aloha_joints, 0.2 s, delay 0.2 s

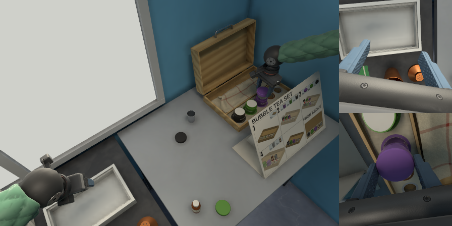R joints 81 47 -117 81 88 -55 -66, 818 -407 117, 0 0 -100, 98 20 0, 59. L joints 71 87 -100 131 51 -57 56, 546 461 283, 35 0 -94, -1 -100 0, 81. Torso joints 926. Base. Camera 198 187 955, 61 -11 -78, -30 -95 -10
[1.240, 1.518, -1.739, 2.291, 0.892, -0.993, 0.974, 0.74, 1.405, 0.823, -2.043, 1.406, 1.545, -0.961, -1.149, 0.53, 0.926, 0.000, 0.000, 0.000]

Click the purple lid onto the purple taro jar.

[1.240, 1.518, -1.739, 2.291, 0.892, -0.993, 0.974, 0.74, 1.370, 0.811, -2.035, 1.368, 1.542, -0.939, -1.168, 0.44, 0.926, 0.000, 0.000, 0.000]
